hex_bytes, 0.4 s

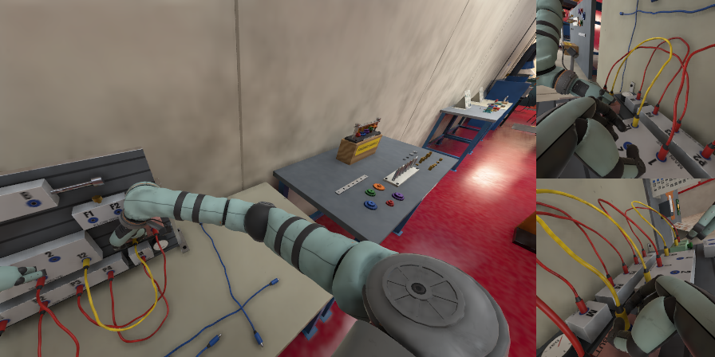R -374 476 333, -16 88 44, -76 17 -62, 3, tips 17 28 91, 15 48 92, 6 38 53. L -494 408 180, -45 81 37, -79 -17 -59, 13, tips 15 -22 91, 14 -57 92, 6 -37 62. Base. Head -38 31. Camera 638, 3 57 82, 100 -5 0

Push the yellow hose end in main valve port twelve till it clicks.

81D8257E5800800800F547FD6FE8957BF8FC8BC8008008007FD7FB803800800800D8C800800800800800800800800800800800800800800
